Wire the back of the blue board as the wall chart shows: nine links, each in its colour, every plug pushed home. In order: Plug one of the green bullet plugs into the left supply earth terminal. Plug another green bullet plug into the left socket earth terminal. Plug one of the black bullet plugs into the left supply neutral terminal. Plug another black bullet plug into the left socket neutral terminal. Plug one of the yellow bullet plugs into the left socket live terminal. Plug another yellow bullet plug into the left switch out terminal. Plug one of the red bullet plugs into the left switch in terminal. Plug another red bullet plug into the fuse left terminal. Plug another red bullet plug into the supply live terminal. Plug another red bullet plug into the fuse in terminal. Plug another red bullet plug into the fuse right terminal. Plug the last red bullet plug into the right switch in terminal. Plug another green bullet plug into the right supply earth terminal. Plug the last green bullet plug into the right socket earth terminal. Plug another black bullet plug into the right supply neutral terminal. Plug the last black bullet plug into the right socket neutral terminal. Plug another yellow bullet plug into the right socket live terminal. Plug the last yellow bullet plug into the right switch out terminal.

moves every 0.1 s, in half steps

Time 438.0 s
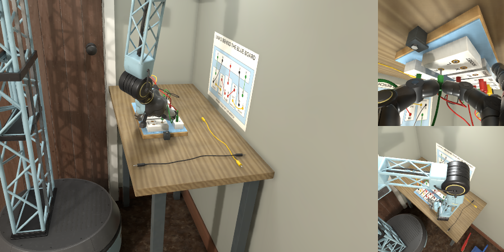C527 R481638540527569567407501537003t500485659i530594676m500511662r470602674e471475487

R501508498
R501508498i500501500m500484490r500506496
R500510500t500511493m500482489
R500510500t500513492m500480487
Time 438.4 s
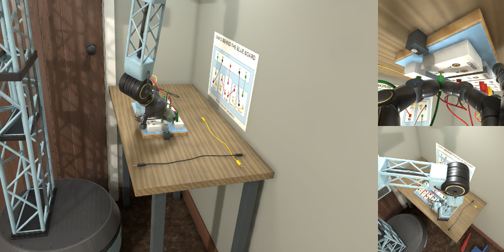C527 R481640540527569567407501537003t500485659i530595676m500511661r470602674e471476487

Rt500514491m500477485
Rt500516490m500475483
Rt500517489m500474482
hold
Rt500516490i500501499m500475483
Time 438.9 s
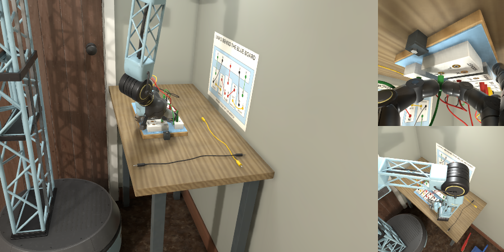C527 R481640540527569567407501537003t500485659i530595676m500511661r470603674e471476487

R500502500t500510493i500510495m500484489
Rt500501497i500523486m500498495r500513491
Rt500495499i500522486m500506498r500521484
R499498502496500502500t500494499i500516489m500507499r500519485e502492501
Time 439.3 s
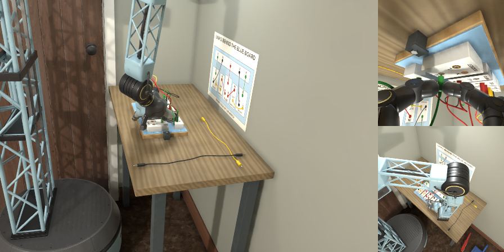C527 R481640539527569567407501537004t500485658i530613666m500512659r470610669e471477487

R500490503481500508500t500494500i500511491m500507501e513460520
R502482504468502513500t500497500m500503501e530432547
R502478507458502519500i500505496r500507494e542418574
R501478508460500517500t500501500r500507494
